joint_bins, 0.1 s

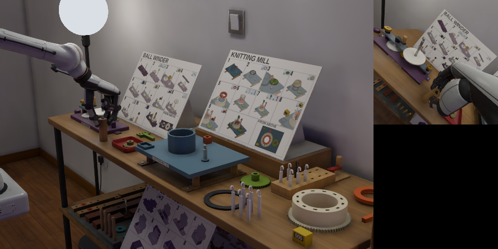R joints 10 -18 129 10 42 -45, 508 -16 78, 0 -1 -100, 98 18 0, 20, tips 22 48 174, 33 89 177, 8 90 176, -14 58 86, -30 57 78. Torso joints 289. Base. Camera -296 -1737 638, 54 79 -30, 82 -57 -2

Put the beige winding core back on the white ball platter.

128 128 128 128 128 128 9 128 129 128 128 128 128 128 128 128 128 128 127 128 128 127 128 128 128 128
